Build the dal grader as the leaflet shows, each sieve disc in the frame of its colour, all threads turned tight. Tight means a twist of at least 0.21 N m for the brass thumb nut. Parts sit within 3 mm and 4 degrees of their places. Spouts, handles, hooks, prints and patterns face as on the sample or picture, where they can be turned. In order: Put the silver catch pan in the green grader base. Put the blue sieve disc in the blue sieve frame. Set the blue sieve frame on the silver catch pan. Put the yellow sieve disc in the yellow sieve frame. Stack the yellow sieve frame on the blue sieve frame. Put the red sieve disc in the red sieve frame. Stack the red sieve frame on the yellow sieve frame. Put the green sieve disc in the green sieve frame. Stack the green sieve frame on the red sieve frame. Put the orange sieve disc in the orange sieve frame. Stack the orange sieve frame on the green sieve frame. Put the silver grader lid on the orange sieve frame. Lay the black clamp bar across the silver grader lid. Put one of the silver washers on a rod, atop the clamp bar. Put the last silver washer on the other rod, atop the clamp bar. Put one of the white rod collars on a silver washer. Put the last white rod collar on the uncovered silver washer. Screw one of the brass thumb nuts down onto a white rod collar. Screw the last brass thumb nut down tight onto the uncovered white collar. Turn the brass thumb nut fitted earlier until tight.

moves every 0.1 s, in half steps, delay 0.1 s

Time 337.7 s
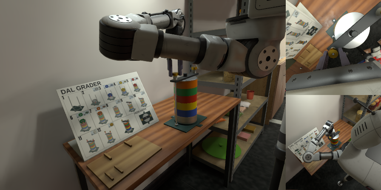C518 R535536427500600500598500522042e486494353

R500500500500494500500
R500500500500472500500
R500500500500448500500
R500500500500424500500e513460485
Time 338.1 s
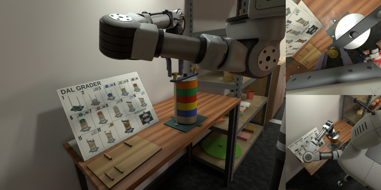C518 R535536427500600500593500536042e487492352

R500500500500408500500e521444483
R500500500500402500500
R500500500500402500500e509478491
R500500500500402500500e502496498
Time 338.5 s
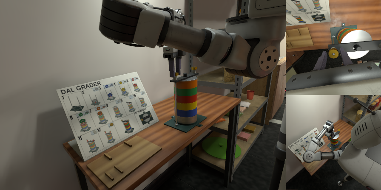C518 R535536427500600500550500587042e490483349

R500500500500402500500e500500500
R500498500500402500500e502494498
R500500500500402500500e502494498
R500500500500400500500e498504500
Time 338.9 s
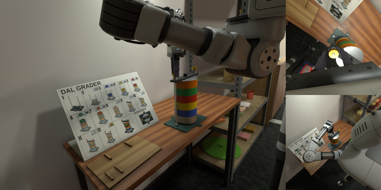C518 R535536427500600500479500598042e490482348

R500500500500400500500e502498500
R500500502500402500500e498502502
R500500500500402500500e500502504
R500500500500402500500e500502500
